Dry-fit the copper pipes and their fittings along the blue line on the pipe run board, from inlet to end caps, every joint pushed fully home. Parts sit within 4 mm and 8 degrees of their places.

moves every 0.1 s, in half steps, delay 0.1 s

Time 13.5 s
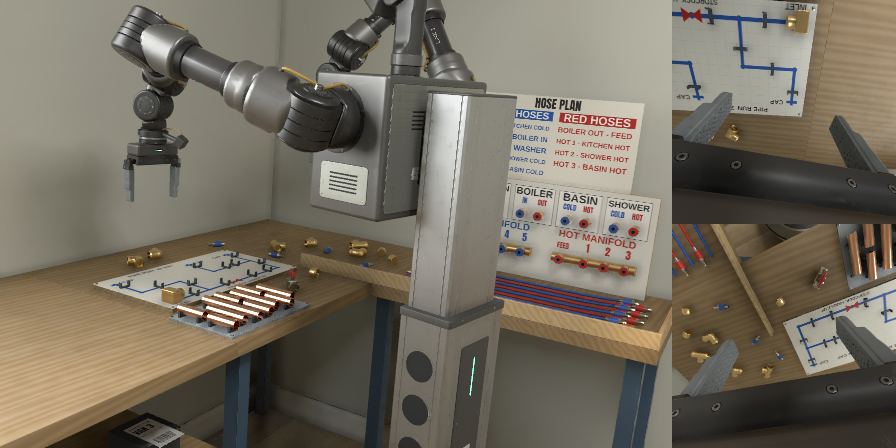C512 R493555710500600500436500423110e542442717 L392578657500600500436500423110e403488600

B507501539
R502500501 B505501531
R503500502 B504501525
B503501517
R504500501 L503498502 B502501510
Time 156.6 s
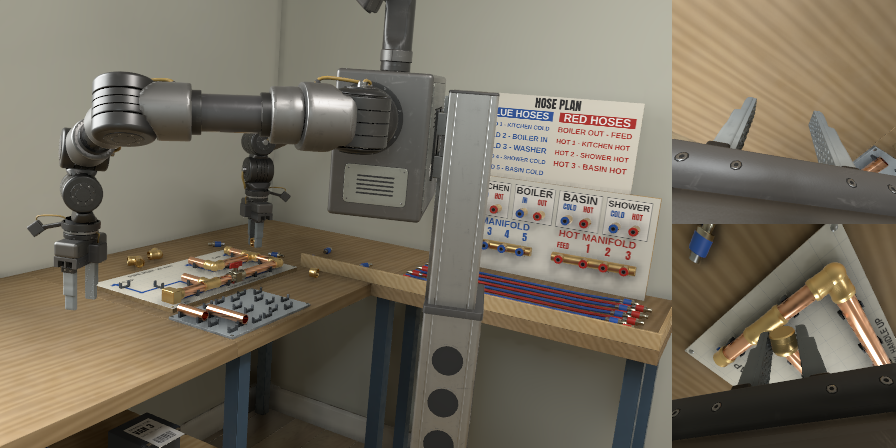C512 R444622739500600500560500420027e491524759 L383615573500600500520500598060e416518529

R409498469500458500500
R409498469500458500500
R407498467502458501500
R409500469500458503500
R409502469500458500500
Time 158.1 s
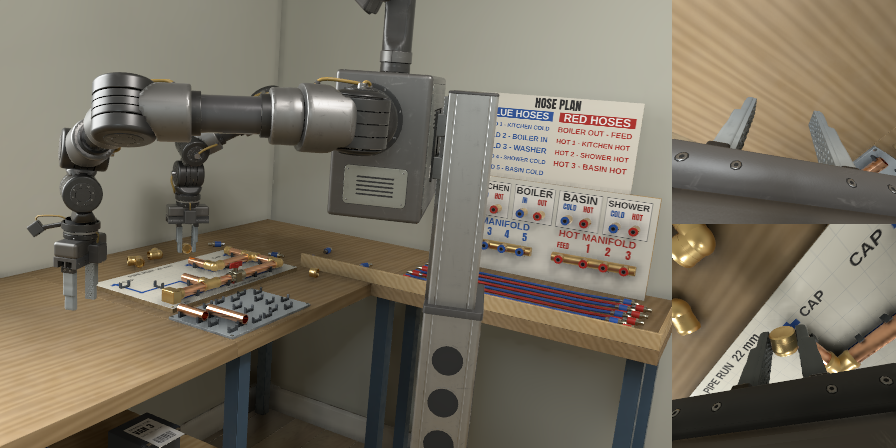C512 R403626725500600500583500555027e457525726 L383615573500600500520500598060e416518529

R502500501500426500500e502500501
R501500498500468500500
hold
hold
hold
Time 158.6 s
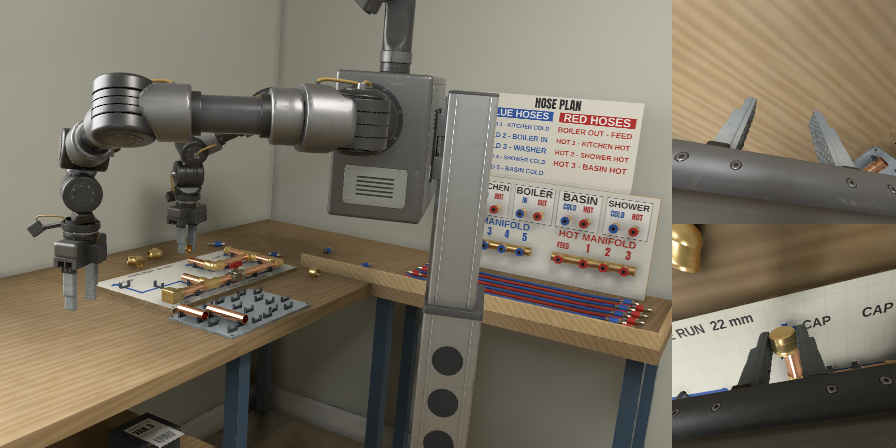C512 R403626725500600500553500585027e457525726 L383615573500600500520500598060e416518529

R500514500
R500526500
R502534501
R502532501
R503526500
R501516498
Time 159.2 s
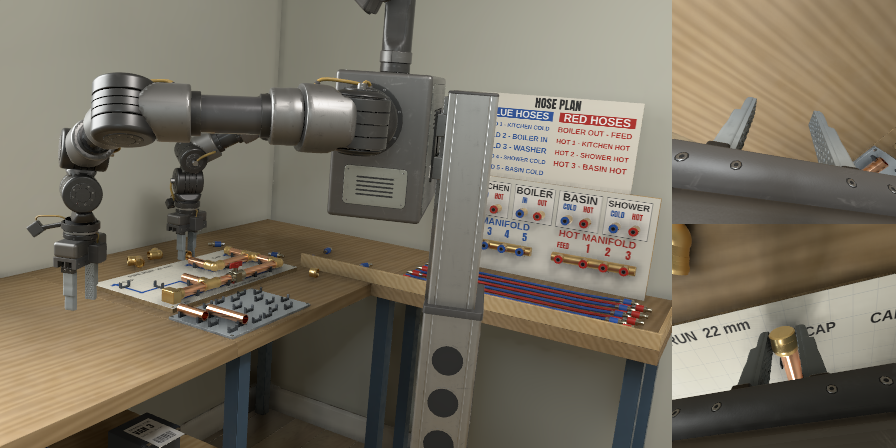C512 R403632725500600500553500585027e456530724 L383615573500600500520500598060e416518529

R505506496
R509502494
R513500492
R515500493
R516500492
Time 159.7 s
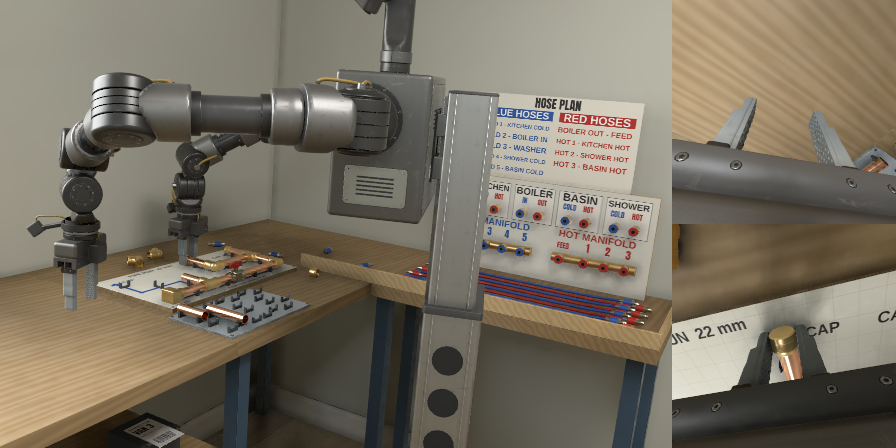C512 R405634724500600500553500585027e457530726 L383615573500600500520500598060e416518529

R514500491
R510500493
R508500496
hold
hold
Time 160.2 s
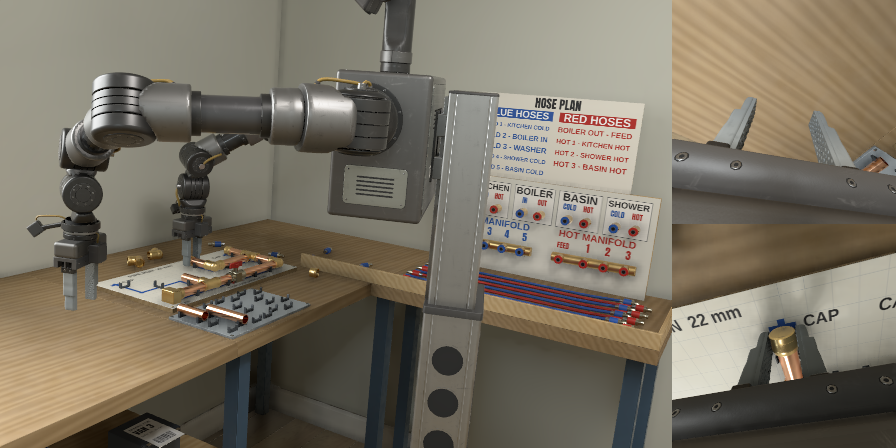C512 R408634722500600500553500585027e459529728 L383615573500600500520500598060e416518529

hold
R500500500500500500510
hold
hold
hold
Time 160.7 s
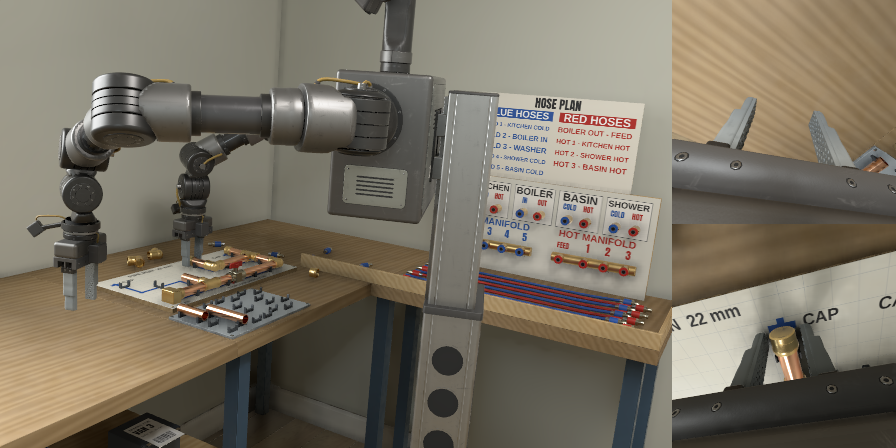C512 R408634722500600500553500585037e459529728 L383615573500600500520500598060e416518529

R500492500
R500478500
R500450500500502500500
R501420498500508500500
R500406500500514500519
R502414501500518500500
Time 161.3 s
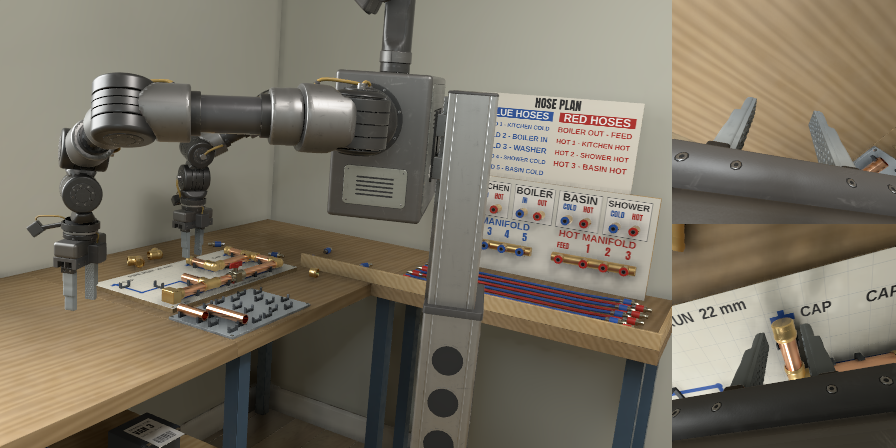C512 R408623722500600500556500583037e460520732 L383615573500600500520500598060e416518529

R501436498500516500500
R500460500500514500500
R500480500
hold
hold
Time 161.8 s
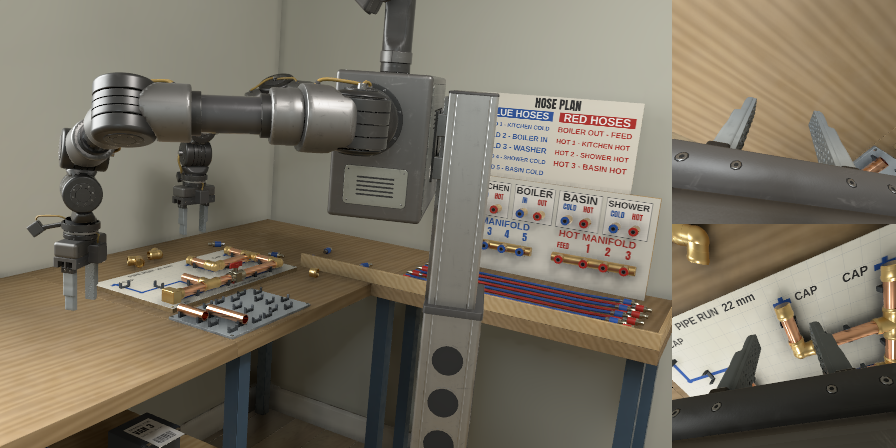C512 R408611722500600500564500576056e462515734 L383615573500600500520500598060e416518529

hold
B500500503
B500500512
B500500527
R498498496 L501500496 B500500541
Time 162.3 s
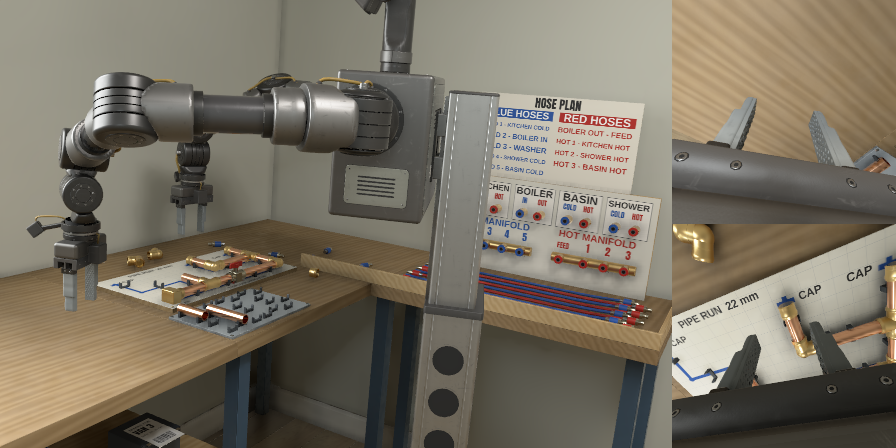C512 R404611718500600500562501579056e458515732 L384615568500600500517500599060e418518525

R497498493 B500500554
R497498493 L500500493 B500500564
L501500496 B500500571
B500500576
R501500498 B500500578
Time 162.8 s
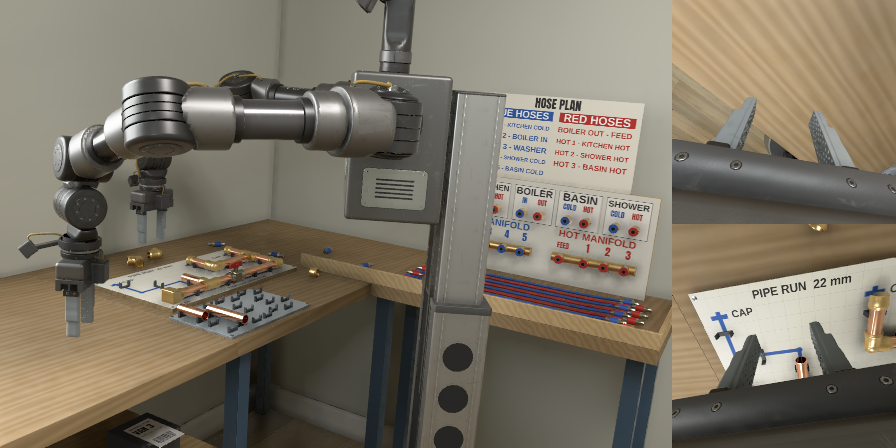C512 R383611684500600500542500591056e432515710 L398615533500600500494500600060e441518499

B500500580
B500500577
B500500571
B500500561
B500500551
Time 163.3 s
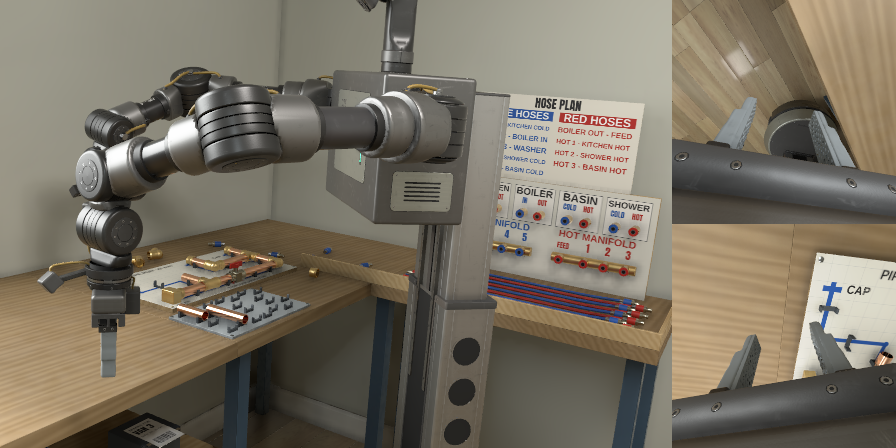C512 R369611640500600500517500598056e410515678 L422615499500600500468500595060e473518477

R499500504 B500500538
R499500504 L499498504 B500500524
R499500504 B500500511
R501500506 L496500505
hold
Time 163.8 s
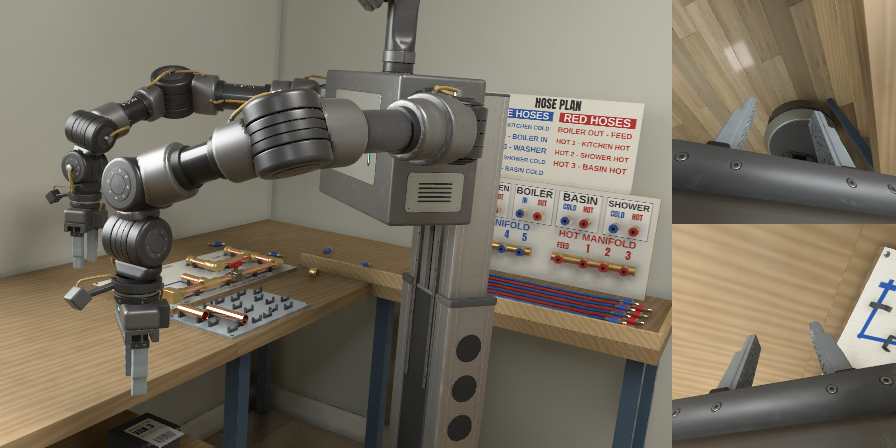C512 R367611627500600500510500600056e405515668 L431615490500600500461500592060e483518472

L499500502
hold
hold
R502502511500506500500 L500500500
R500504527500514500500
